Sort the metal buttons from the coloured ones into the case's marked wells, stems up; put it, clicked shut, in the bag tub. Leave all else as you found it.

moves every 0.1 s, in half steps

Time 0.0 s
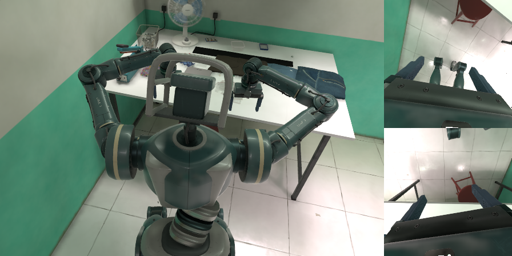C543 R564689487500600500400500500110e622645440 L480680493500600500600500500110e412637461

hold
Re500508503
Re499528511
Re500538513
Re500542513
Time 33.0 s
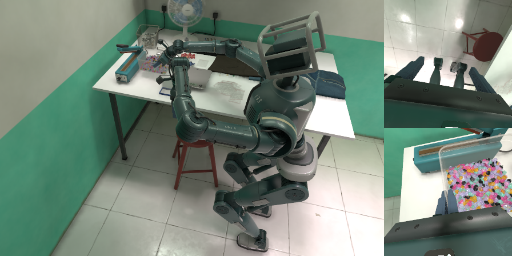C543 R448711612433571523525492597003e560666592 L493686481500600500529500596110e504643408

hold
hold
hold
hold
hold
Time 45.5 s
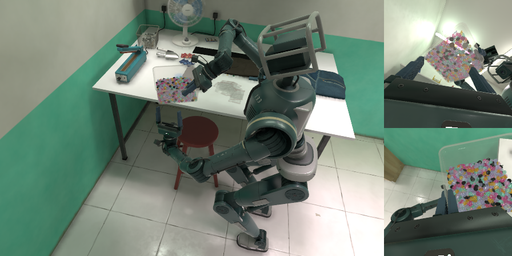C543 R495668484430571492481493598003e549629562 L478698496493404529586480454110e515717422

hold
hold
hold
hold
hold
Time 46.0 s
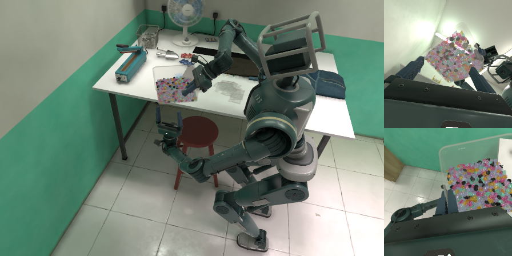C543 R495668484430571492481493598003e549629562 L478698496493404529586480454110e515717422

hold
hold
hold
hold
hold
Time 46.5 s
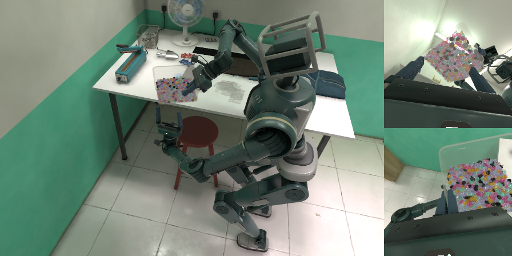C543 R495668484430571492481493598003e549629562 L478698496493404529586480454110e515717422

hold
hold
hold
hold
hold
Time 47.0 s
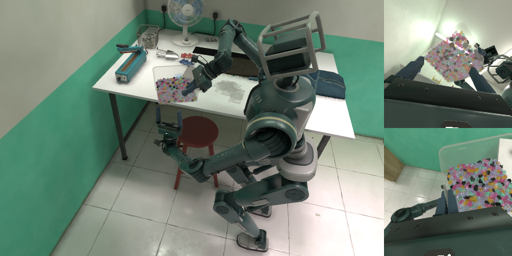C543 R495668484430571492481493598003e549629562 L478698496493404529586480454110e515717422

hold
hold
hold
hold
hold
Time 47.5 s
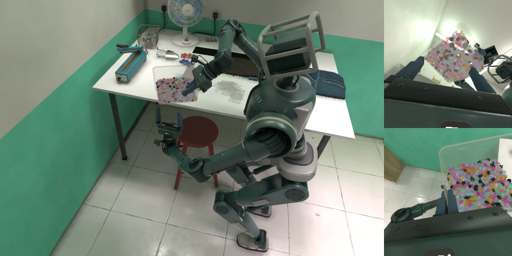C543 R495668484430571492481493598003e549629562 L478698496493404529586480454110e515717422

hold
hold
hold
hold
hold
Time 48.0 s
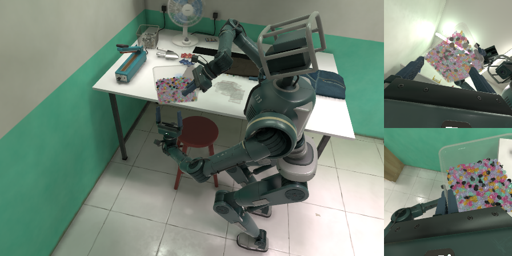C543 R495668484430571492481493598003e549629562 L478698496493404529586480454110e515717422

hold
hold
hold
hold
hold
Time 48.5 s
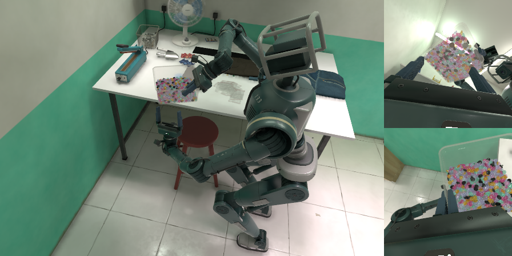C543 R495668484430571492481493598003e549629562 L478698496493404529586480454110e515717422

hold
hold
hold
hold
hold
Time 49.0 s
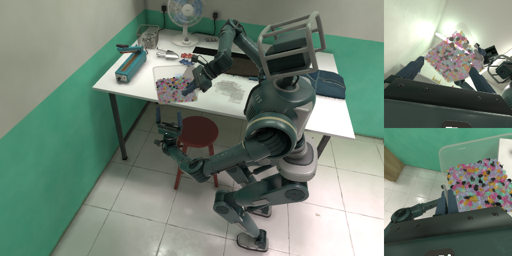C543 R495668484430571492481493598003e549629562 L478698496493404529586480454110e515717422

hold
hold
hold
hold
hold
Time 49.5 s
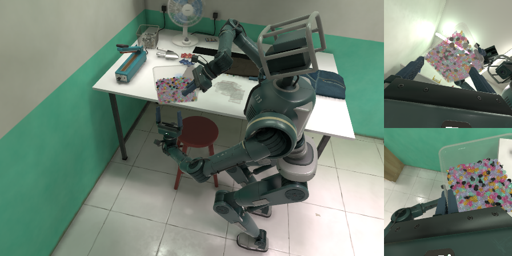C543 R495668484430571492481493598003e549629562 L478698496493404529586480454110e515717422

hold
hold
hold
hold
hold
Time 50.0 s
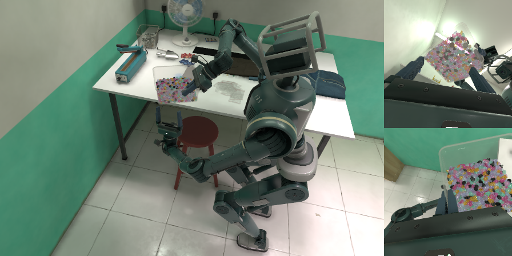C543 R495668484430571492481493598003e549629562 L478698496493404529586480454110e515717422

hold
hold
hold
hold
hold
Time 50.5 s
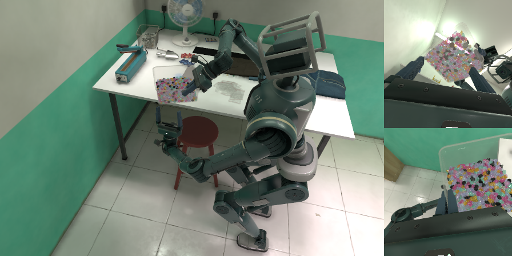C543 R495668484430571492481493598003e549629562 L478698496493404529586480454110e515717422

hold
hold
hold
hold
hold
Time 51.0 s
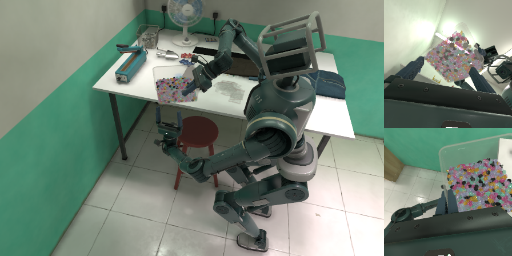C543 R495668484430571492481493598003e549629562 L478698496493404529586480454110e515717422

hold
hold
hold
hold
hold
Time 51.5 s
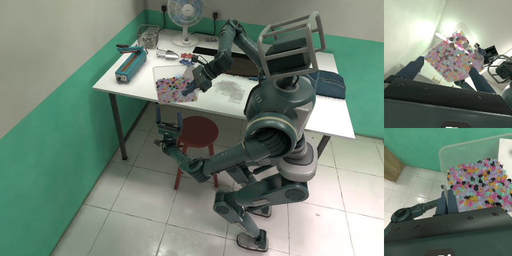C543 R495668484430571492481493598003e549629562 L478698496493404529586480454110e515717422

hold
hold
hold
hold
hold
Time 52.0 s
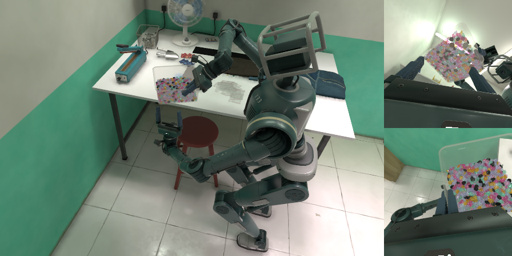C543 R495668484430571492481493598003e549629562 L478698496493404529586480454110e515717422

hold
hold
hold
hold
hold
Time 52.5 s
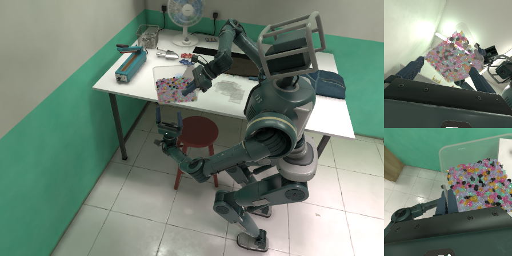C543 R495668484430571492481493598003e549629562 L478698496493404529586480454110e515717422

hold
hold
hold
hold
hold
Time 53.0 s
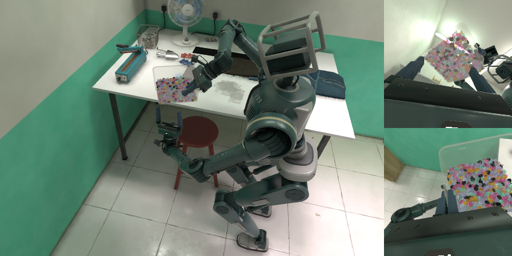C543 R495668484430571492481493598003e549629562 L478698496493404529586480454110e515717422

hold
hold
hold
hold
hold
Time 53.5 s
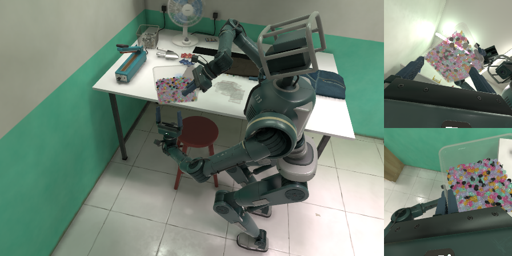C543 R495668484430571492481493598003e549629562 L478698496493404529586480454110e515717422

hold
hold
hold
hold
hold
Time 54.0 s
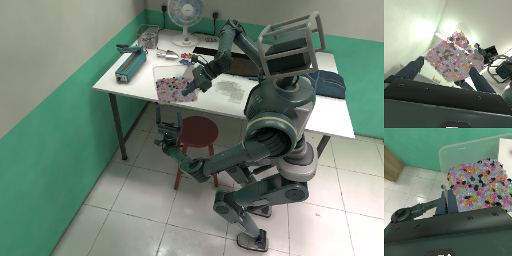C543 R495668484430571492481493598003e549629562 L478698496493404529586480454110e515717422

hold
hold
hold
hold
hold
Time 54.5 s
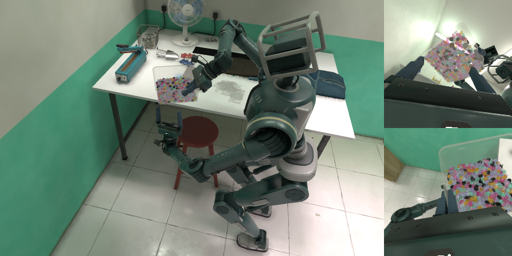C543 R495668484430571492481493598003e549629562 L478698496493404529586480454110e515717422

R489504525503502503500 L471510459497488500500
R477512553501504502500 L445520418493478498500
R463524583503506500500 L434528396490472498500
R457530598503508500500 L440528394489472496500
R457532604504510502500e529532562 L446532392489474496500e506492435
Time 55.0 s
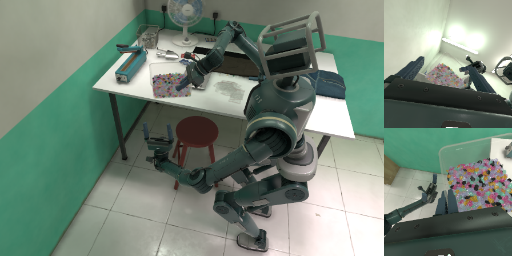C543 R488673500429571494485493599003e552636574 L466703477486407533593476472110e516717409

R457530604503510500500e532530557 L452534386489474496500e510490437
R457530604503510500500e531532552 L460536387488474495500e516492437
R458532606504510502500e530534548 L470540389486476493500e521496438
R456532610504510502500e532534544 L479546390484478493500e525496440
R459532610503510500500e529530538 L487550397482480491500e526496444
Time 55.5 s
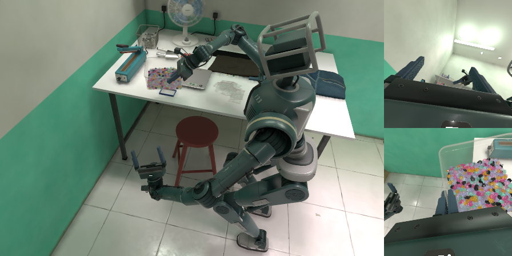C543 R474683531429571500493493599003e561646588 L456715444471414541595468499110e521715393

R459534610503512500500e527528532 L495556400483480489500e529496447
R459534610501512502500e525526526 L504562405483482486500
R462532607503510503500 L515568412480486483500
R464532603504510502500 L521574420479488481500
R464532603503510500500 L532580429479492481500
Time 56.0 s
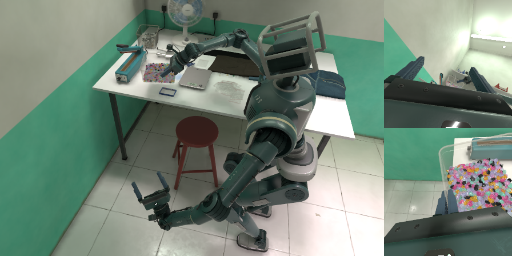C543 R464694560429571506502493600003e567654595 L459734420453428551588456519110e530715379

R462534605503512500500 L541586437481494480500
R465534610504512502500 L554592439481496474500
R468534608504512502500 L561596449481498471500
R468534608503514500500e489516496 L575602456480500470500e536508478
R468536608503516500500e482518491 L586606462482502469500
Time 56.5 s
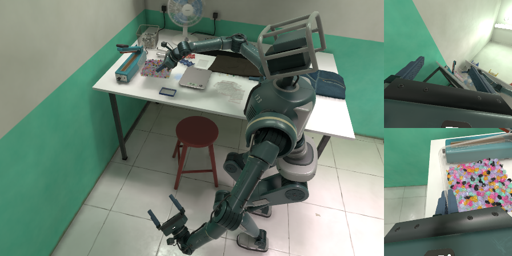C543 R454704589431571514512493599003e567661596 L476759406436452561574440530110e540717372

R466536609504516502500e473524486 L598608465483504467500
R469536609503518503500e469522482 L611608470485506463500
R478528586503516503500 L624604477486508462500
R487520556503512500500 L632600481486508462500
R491522523503506500500 L643592487489510462500
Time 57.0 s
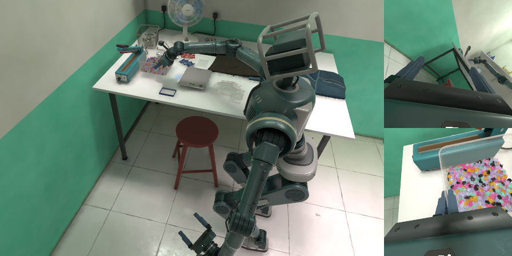C543 R449714612433571522525493597003e561667592 L508788400430484569552422535110e553721368

R494532505 L653586489491510461500e552520503
R499532498 L660576492492510460500
R499520498 L662564495494512461500
R499512498 L662552497495512463500
R499510498502500499527 L653540499496510464500
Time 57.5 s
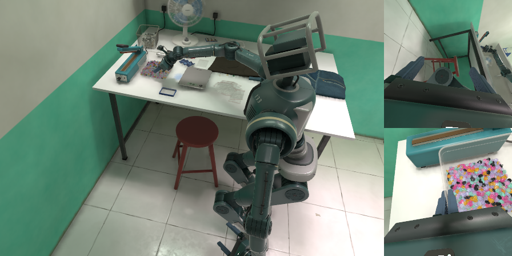C543 R448721612433571523525493597003e559670591 L552805398436513576525410536110e568725368

R500506500 L595522501498506478500
L533508501498502491500
hold
hold
hold
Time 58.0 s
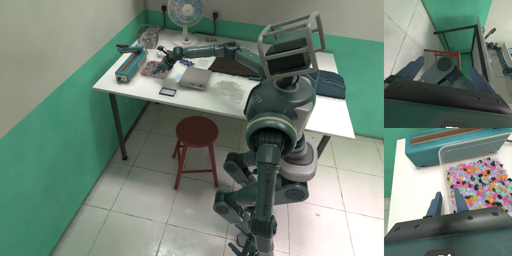C543 R448721612433571523525492597030e559670591 L560807399439518577519409537110e573726368

hold
hold
hold
hold
hold
R500502500
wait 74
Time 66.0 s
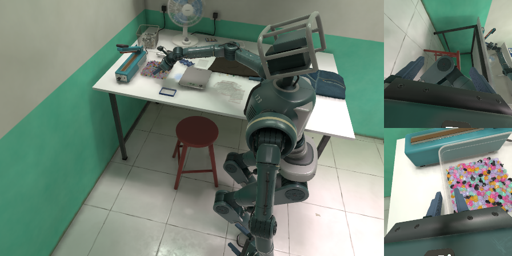C543 R448722612433571523525492597030e559670591 L559807399439518577519409537110e572726368

hold
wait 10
R507472496
R516444494
R519428495
R524438498497498500504
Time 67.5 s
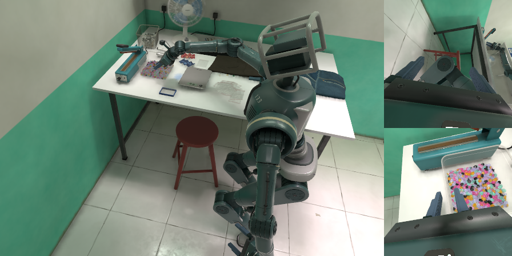C543 R451712611433571523525492597030e562665594 L559807399439518577519409537110e572726368

R562466521493492498500
R604492549489484496500
R621506560487482497500
R623508556489484499500
R621506555490486501500
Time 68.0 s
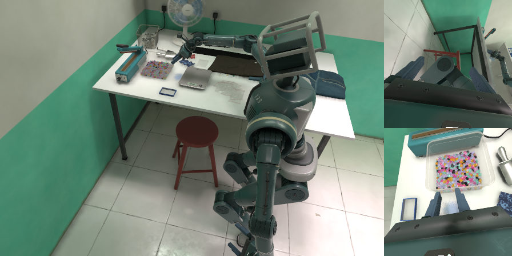C543 R476708622432573509514500599034e587666606 L559807399439518577519409537110e573726368

R621506555491486502500
R619506555493488504500
R615506550493490504500
R614504548495492504500
R620504550497492505500
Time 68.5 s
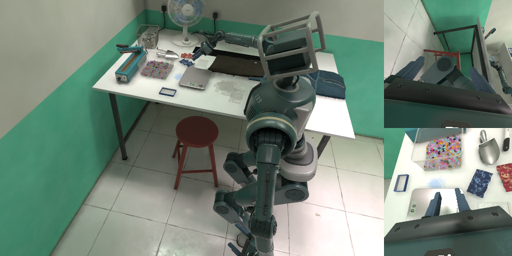C543 R510709638429571498503507600034e615669609 L559807399439518577519409537110e573726368

R623506551495494507500
R623504551496494508500
R625504549498494510500
R626506548499496511500e570506475 Le498500501
R622506546501498510500
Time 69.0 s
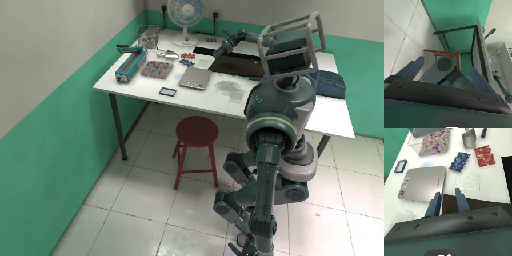C543 R540710650424565493499509600034e637669603 L559807399439518577519409537110e572726368

R624504545502498512500 L500500500
R624504542502498512500
R627504545503500513500
R622504544506502513500e533520477
R624504542507504512500
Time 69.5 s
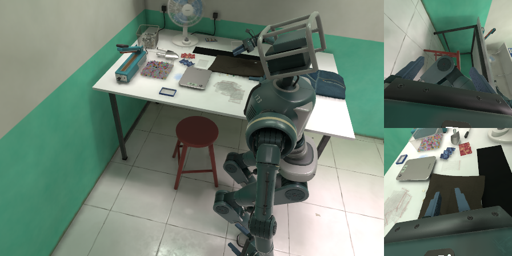C543 R577711663417555495498505600034e650672597 L560807399439518577519409537110e572726368

R620502538509506511500
R610502535511508509500
R566502520
R522502508
R498500501500500500500
